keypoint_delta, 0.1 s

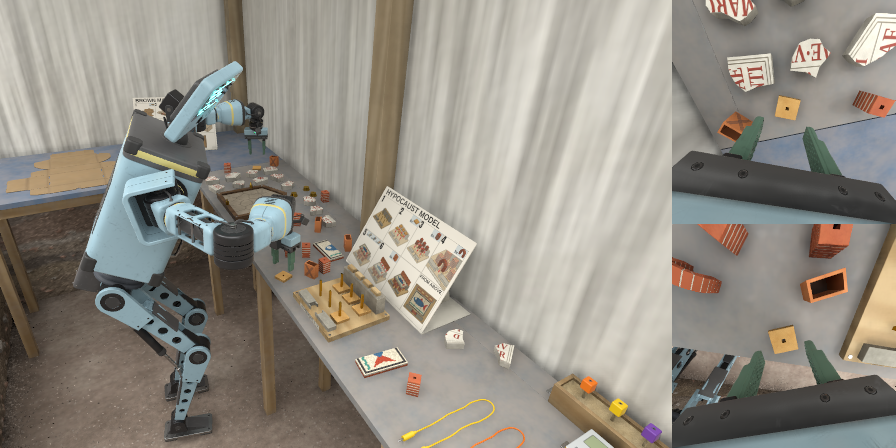R -142 830 1227, 0 100 0, 80 0 -60, 56. L -369 797 2175, 0 100 0, -100 0 -5, 56. Base. Camera 1738, 2 48 88, 100 -4 0

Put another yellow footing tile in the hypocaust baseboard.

R501526500499501500500501501 L500500500 B500500500
